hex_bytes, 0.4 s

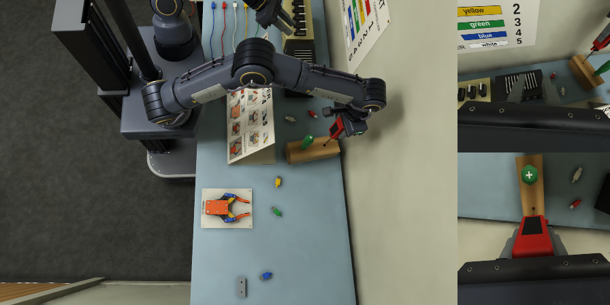R 358 879 353, 2 100 0, -17 0 98, 42. L 195 792 680, 76 60 -23, -28 0 -96, 28. Base. Camera 1917, -1 96 30, 100 1 0

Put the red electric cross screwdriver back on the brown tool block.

8027FFA07800800800B5B800800800800800800BDC800800800
